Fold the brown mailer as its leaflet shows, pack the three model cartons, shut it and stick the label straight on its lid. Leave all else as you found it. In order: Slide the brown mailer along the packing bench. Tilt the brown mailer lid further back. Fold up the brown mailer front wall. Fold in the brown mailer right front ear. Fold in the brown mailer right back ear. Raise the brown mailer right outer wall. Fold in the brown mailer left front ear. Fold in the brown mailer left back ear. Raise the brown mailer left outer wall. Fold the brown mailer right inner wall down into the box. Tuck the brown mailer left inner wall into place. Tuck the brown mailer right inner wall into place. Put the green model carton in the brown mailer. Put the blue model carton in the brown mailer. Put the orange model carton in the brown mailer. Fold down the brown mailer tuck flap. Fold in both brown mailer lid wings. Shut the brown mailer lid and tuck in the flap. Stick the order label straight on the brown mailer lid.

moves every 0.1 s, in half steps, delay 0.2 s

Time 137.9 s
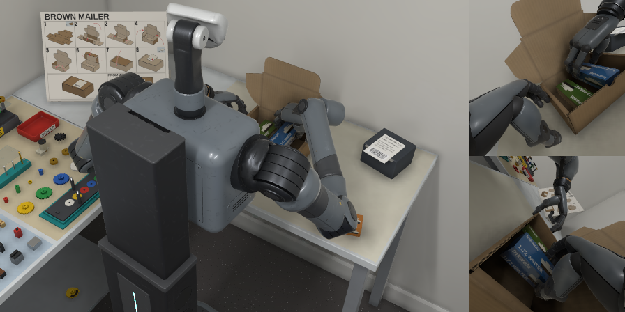C542 R551791605501592540417479552046t517514624i526576624m506578624r487542557e570763488 L509789613528595492432514428062t517492624i527414625m506414625r487460567e408768548

Rt500499500i500501500m500501500r500499500
Rt500499500i500501500m500501500r500499501
Rt500498500i500502500m500502500
Rt500498500i500503500m500502500
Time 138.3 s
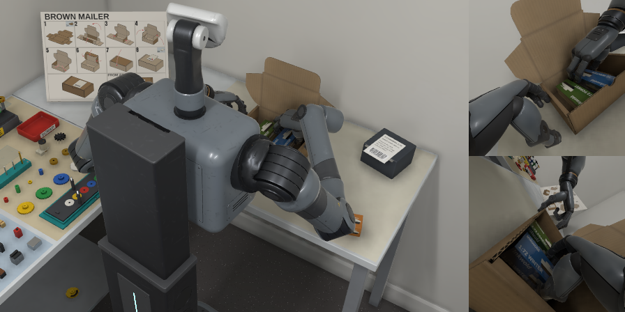C542 R551795605501592540417478552049t517513624i526577625m506579625r487542557e569764488 L509789613528595492432514428062t517492624i527414625m506414625r487460567e408768548

Rt500496500i500504500m500504500
Rt500498500i500504500r500500502
Rr500499505
Ri500502500r500499505
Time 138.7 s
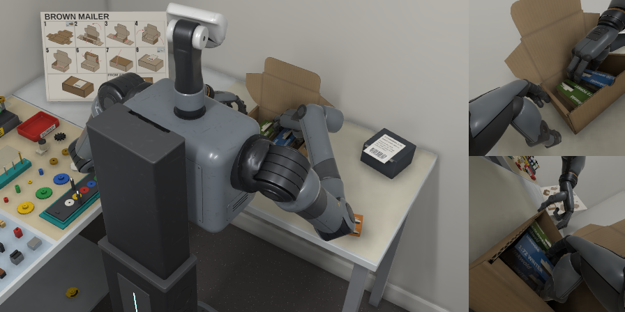C542 R551795605501592540417479552056t517510624i527581625m506582625r487542558e569764488 L509789613528595492432514428062t517492624i527414625m506414625r487460567e408768548

Rr500499505
Rr500499504
Rr500500503
Rt500501500r500500502
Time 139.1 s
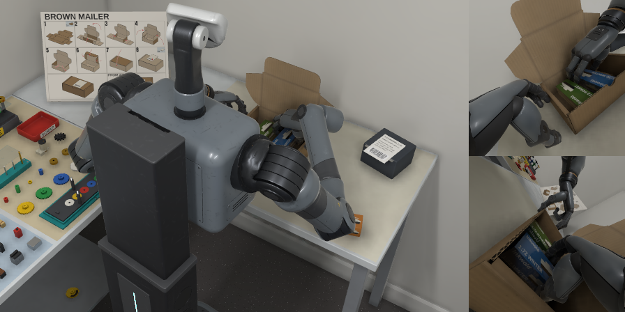C542 R551795605501592540417479552058t517509624i527583625m506583625r487540564e569764488 L509789613528595492432514428062t517492624i527414625m506414625r487460567e408768548

R500498497t500501500i500501500m500501500
R497496491503500506500t501500500r500500501
R494492484508502512500t500499500
R491490478511502515500
R491490476509500516500
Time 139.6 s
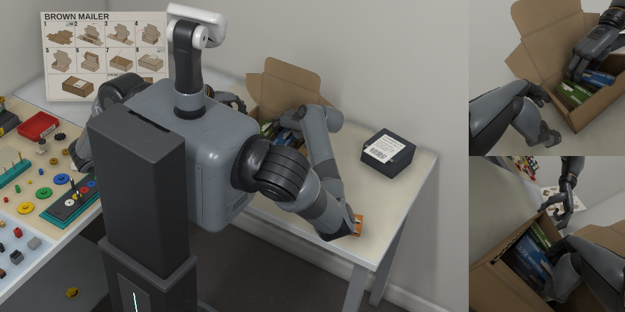C542 R551795604500592540418477552058t517510624i527584625m506584624r487540566e569765487 L509789613528595492432514428062t517492624i527414625m506414625r487460567e408768548

R492490477508500514500
R491492481508500512500
R482494498505500509500
R470498514
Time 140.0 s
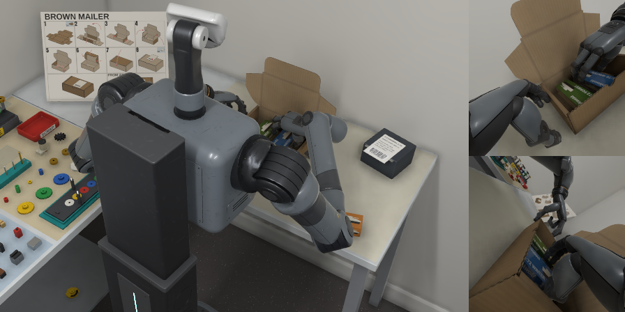C542 R549793600490588547421464550059t517509624i527584625m506584624r487540567e568768480 L509789613529595492432514428062t517492624i527414625m506414625r487460567e408768548

R464500523t500501500
R467500523t500501500
R470500517
R477500513 L499496501
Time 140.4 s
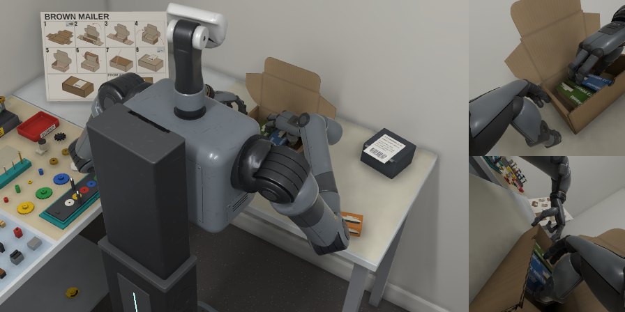C542 R543792601487586549423460549059t517509624i527584625m506584624r487540567e565769480 L509789613528596492432514428062t517492624i527414625m506414625r487460567e408768548

R486500508 L490476507
R496496504 L478452512
R506478497 L467432520e488486519
R512454492500500497500 L464428523
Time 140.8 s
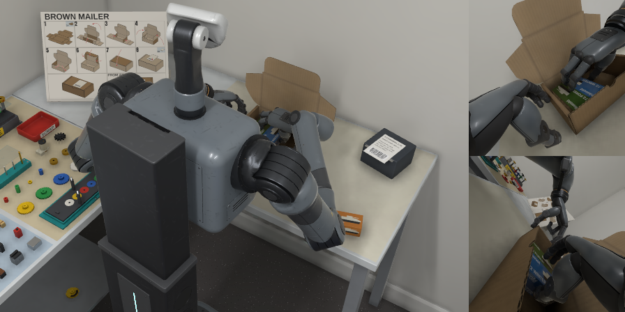C542 R538792604487586549423460549059t517509624i527584625m506584624r487540567e563769483 L508788614528596492432514428062t517492624i527414625m506414625r487460567e407768549

R512428492492500486500e519486515 L477452516
R509412489485500478500t500498500i500502500m500502500 L491482505
R518428464488504484500
R534456431493508493500
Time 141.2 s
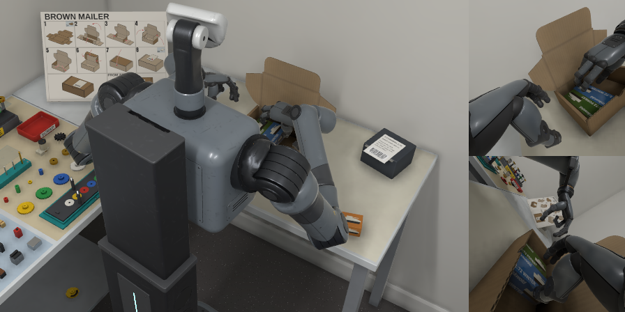C542 R540783603491588547421465550059t517509624i527584625m506584624r487540567e566767484 L502775618529595492432514428062t517492624i527414625m506414625r487460567e405765553

R548478417493522495500
R558488419492534497500
R566496428489542497500e491514426
R571502432489544497500e486512434
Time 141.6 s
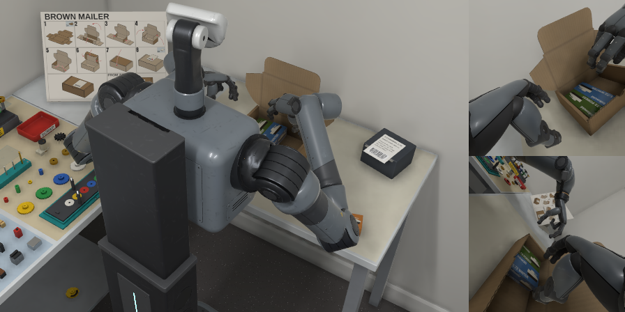C542 R547772591502591541423475559062t517508624i527586625m506586624r487540567e571766477 L502774618528595492432514428062t517492624i527414625m506414625r487460567e405765553

R573504435489546497500
R576506435487546498500
R579506435487546498500
R579508438489546500500
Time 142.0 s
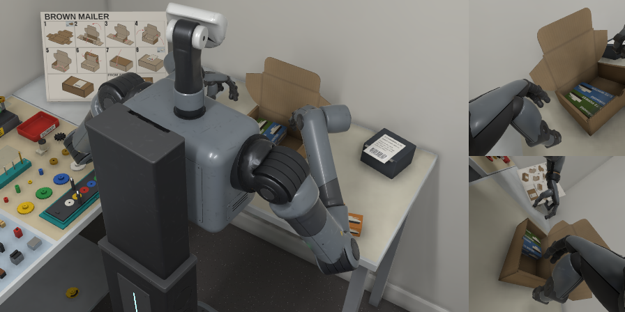C542 R562771576515594531445482582062t517508624i527586625m506586624r487540567e569768463 L502775618529595492432514428062t517492624i527414625m506414625r487460567e405765553

R577510439487546501500
R577512439487546501500e486502470
R579516441489544502500e483504472
R577524442490544504500
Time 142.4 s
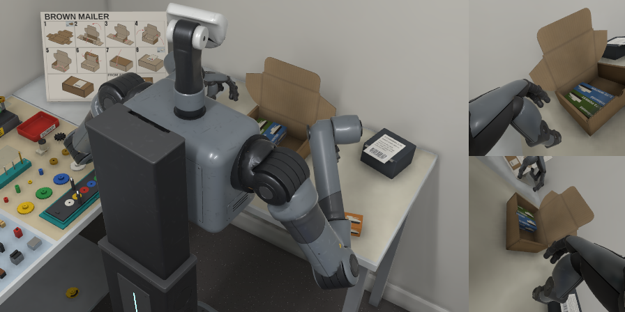C542 R579773562523596516476490597062t517508624i527586625m506586624r487540567e567768453 L502774618528595492432514428062t517492624i527414625m506414625r487460567e405765553

R567544449490542504500
R552558460490536504500
R528542477494520503500
R509516492
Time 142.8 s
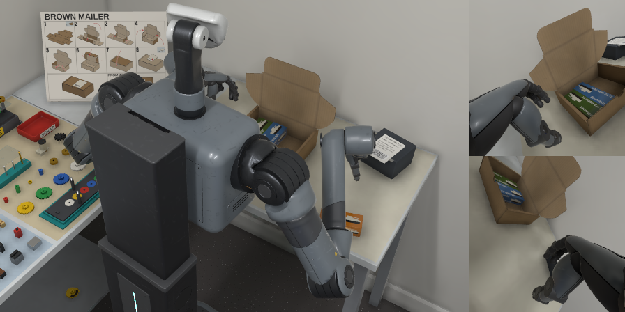C542 R595779549523597501509497600062t517508624i527586625m506586624r487540567e563769447 L502774618528595492432514428062t517492624i527414625m506414625r487460567e405765553

hold
R499500501499500499500
hold
R500500500
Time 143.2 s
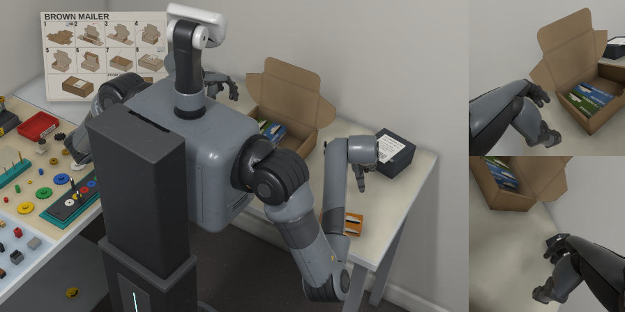C542 R599784546521598497518500598062t517508624i527586625m506586624r487540567e561770445 L502774618528595492432514428062t517492624i527414625m506414625r487460567e405765553

B499500500
B491500498
B476500496
B461500494
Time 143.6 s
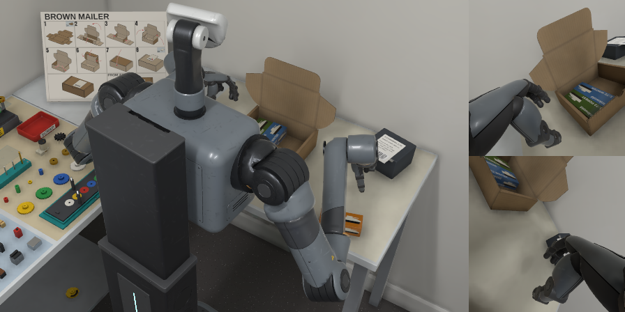C542 R599784546522598496518500598062t517508624i527586625m506586624r487540567e561770445 L502775618528596492432514428062t517492624i527414625m506414625r487460567e405765553

B451500494
B448500493
B453500493
B464500494
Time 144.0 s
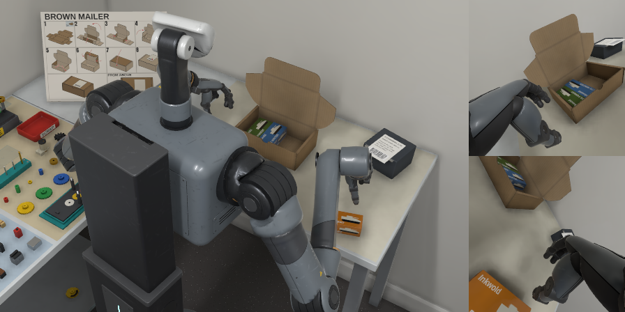C542 R591784531521598495520500598062t517508624i527586625m506586624r487540567e551770432 L496775606528596491430514430062t517492624i527414625m506414625r487460567e397765544

B480500496
hold
hold
hold
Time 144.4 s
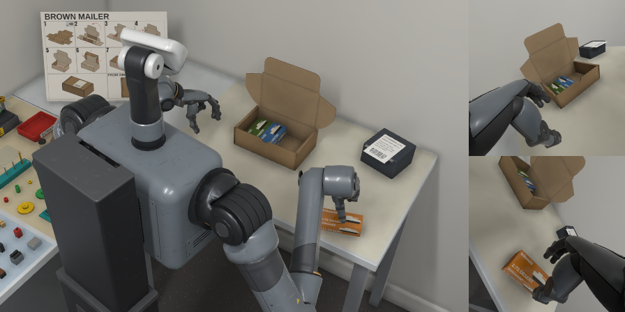C542 R582783516522598496522500598062t517508624i527586625m506586624r487540567e540770418 L488774592528595491429514431062t517492624i527414625m506414625r487460567e389765532

hold
hold
hold
hold
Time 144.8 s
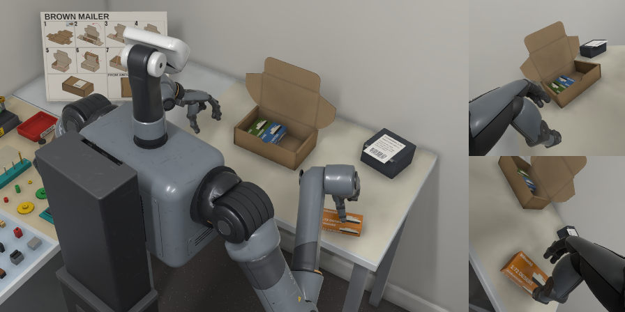C542 R582784518521598495522500598062t517508624i527586625m506586624r487540567e540770418 L488775593528596490429514431062t517492624i527414625m506414625r487460567e389765532

hold
hold
hold
R500530503500502500500
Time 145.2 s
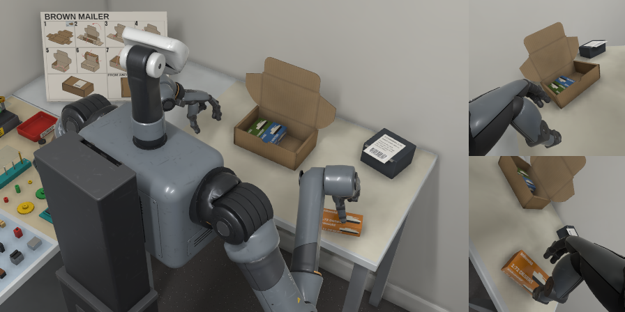C542 R582784517521598495522500598062t517508624i527586625m506586624r487540567e540770418 L489775593528596490429514431062t517492624i527414625m506414625r487460567e389765533

R500558508
R500560506500502500500
R500544503t500503500i500497500m500497500
R500522500t500509500i499492500m500492500
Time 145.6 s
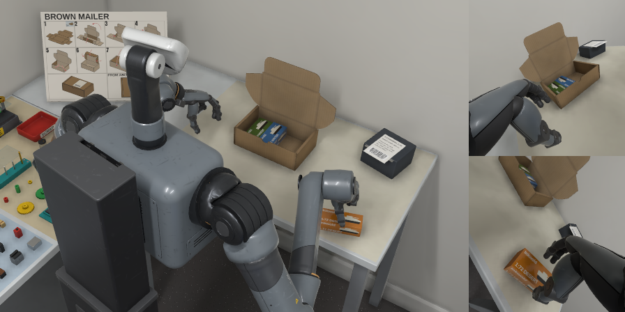C542 R582790518521598495523500597062t517508624i527586625m506586624r487540567e538770417 L489774593528596490429514431062t517492624i527414625m506414625r487460567e389765533

Rt500512500i499488500m500488500
Rt500511500i499488500m500488500
Rt500501500i500500499m500500499
Rt501505499i500501499m500501499r500500498
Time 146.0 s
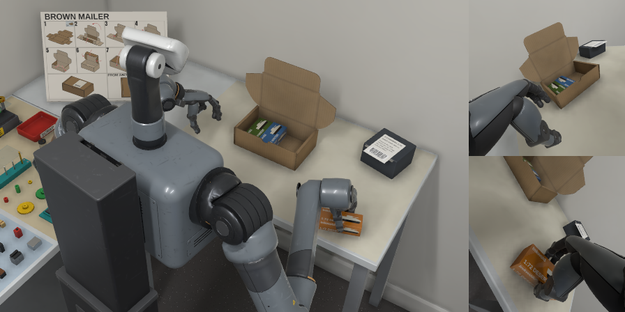C542 R582796518521598495523500597048t517514624i526579625m506579625r487540567e536771417 L489774593528596490429514431062t517492624i527414625m506414625r487460567e389765533

Rt501510499i500499500m500499499r500500497
Ri500496500m500496499
R500496500t500510499i499493500m500493499r500500497
R500474500r500500497
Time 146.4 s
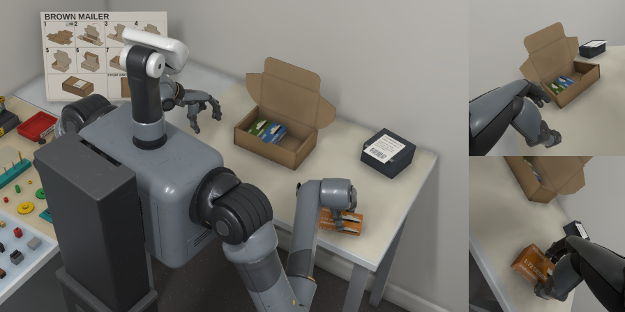C542 R582796518521598495523500597047t517516623i526579624m506579624r487540565e536771417 L489774593528596490429514431062t517492624i527414625m506414625r487460567e389765533

R499448501r500500497
R498430507500496500500r500500497
R494426517501488501500
R481434545501474501500r500501497
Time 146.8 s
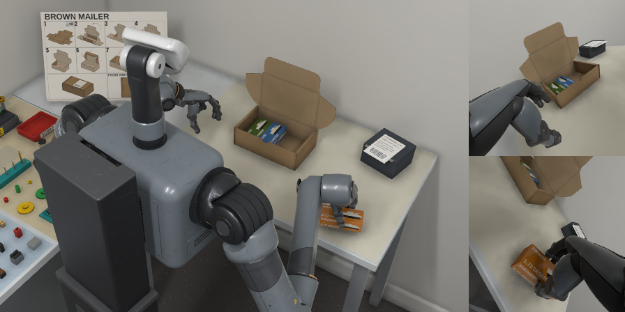C542 R582791518521598495523500597045t517516624i526577625m506578624r487540561e538770418 L489774593528596490429514431062t517492624i527414625m506414625r487460567e389765533

R472446573500460500500
R467462591500450500500
R462478598500448500500t501511499r500501499
R461486599500448500500
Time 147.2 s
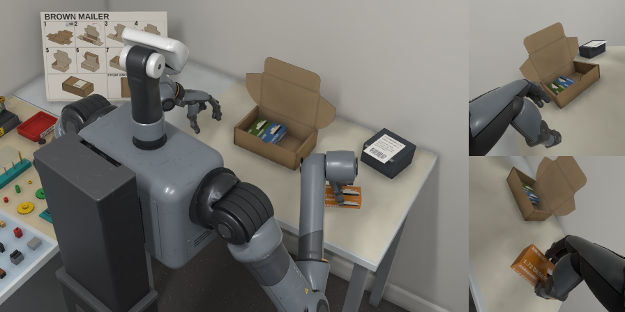C542 R579777527522598499505500600045t517516624i526577625m506577624r487541558e548768426 L489774593528596491429514431062t517492624i527414625m506414625r487460567e389765533

R461488602501448501500e529476590
R461490602501446501500e522474594
R459492603503446500500
R459494603503448500500
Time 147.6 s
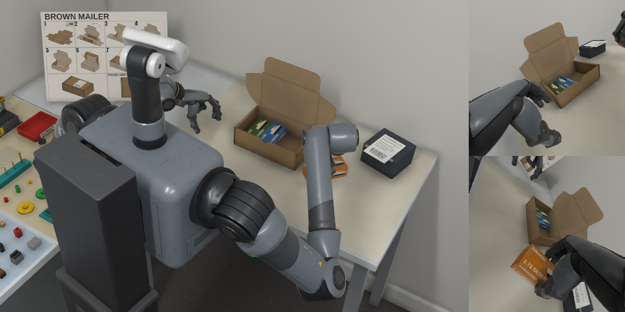C542 R571773549521598507467500594045t517516624i526577625m506577624r487542557e557763444 L489774593528596491429514431062t517492624i527414625m506414625r487460567e389765533

R461494602501448501500
R459496600501448501500
R457500600501454501500
R455508596503468500500
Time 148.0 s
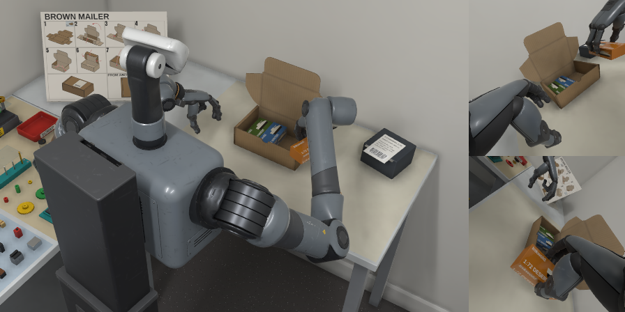C542 R562771571516598515433500574045t517516624i526577625m506577624r487542557e561754466 L489774593528596491429514431062t517492624i527414625m506414625r487460567e389765533

R459512585503482500500
R471512554501492501500
R486506526
hold
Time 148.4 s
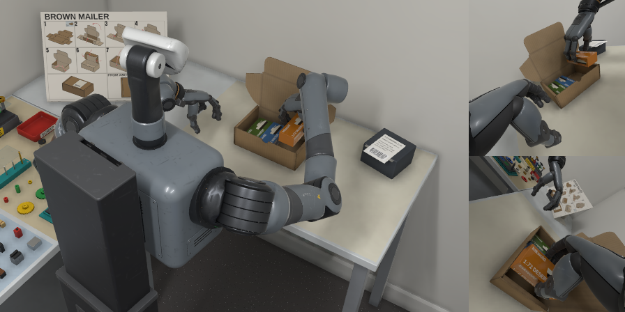C542 R553772591512598519416500555045t517516624i526577625m506577624r487542557e556742486 L488775593528596490429514431062t517492624i527414625m506414625r487460567e389765533

R500502500501500499500
hold
hold
R504516504500502500500
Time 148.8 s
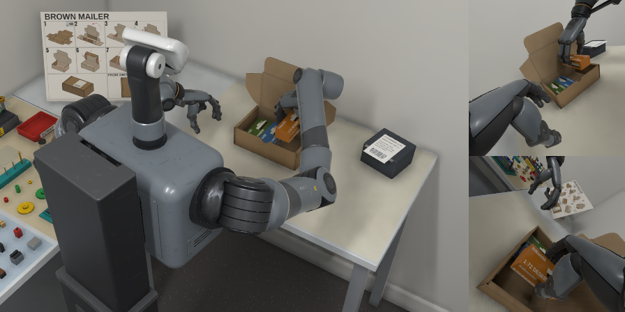C542 R551773594511597519415499553045t517516624i526577625m506577624r487542557e554740489 L489774593528596490429514431062t517492624i527414625m506414625r487460567e389765533

R507532507
R505546506500502500500
R500554503e502504496
R500556500e503504494
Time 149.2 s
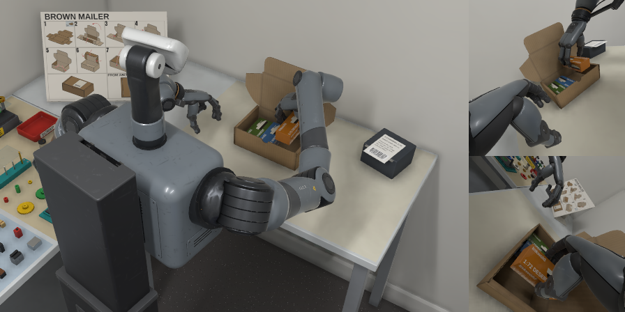C542 R552777595512597519416500554045t517516624i526577625m506577624r487542557e554741490 L489774593528595490429514431062t517492624i527414625m506414625r487460567e389765533

R503548500
R500538500
R499530499t501508499i500496499m500496499
R499516499t500503500i500499500m500499500
